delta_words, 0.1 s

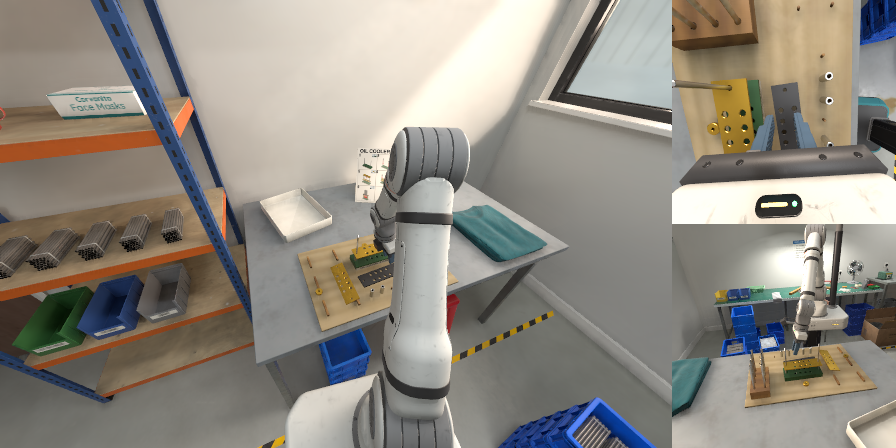R 201 642 575, 23 97 8, 35 0 -94, 28. Base. Camera 1559, 0 64 77, 100 0 0

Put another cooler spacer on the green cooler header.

R right 25 down 11 near 37 tipaway 3 tipright 8
